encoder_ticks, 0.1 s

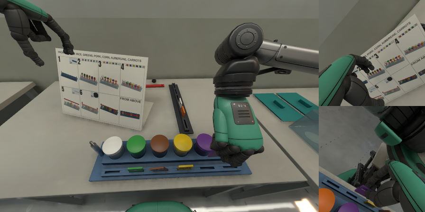R joints 113 57 -89 128 140 -105 -102, 268 -164 157, -1 0 -100, -100 0 1, 0, tips 15 37 124, 23 51 125, 7 52 125, -10 43 56, -22 41 51. L joints 91 63 -38 109 83 -101 25, 485 270 305, -1 1 -100, -96 27 1, 70, tips 14 -4 124, 23 -89 125, 6 -89 125, -10 -40 66, -21 -39 60. Torso joints 209. Base. Head -2 35. Camera 167 -3 410, 71 -3 -70, -4 -100 1
3338,2696,1030,3502,3638,854,887,0,15,37,124,23,51,125,7,52,125,-10,43,56,-22,41,51,3081,2763,1620,3294,2990,901,2329,70,14,-4,124,23,-89,125,6,-89,125,-10,-40,66,-21,-39,60,209,0,0,2048,2022,2441

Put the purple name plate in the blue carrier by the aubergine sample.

3337,2694,1029,3498,3636,852,884,0,18,54,118,21,42,121,5,44,121,-10,43,56,-21,41,51,3081,2760,1618,3290,2987,902,2327,70,15,-3,124,23,-89,125,6,-89,125,-10,-40,65,-21,-39,60,210,-1,0,2048,2024,2439
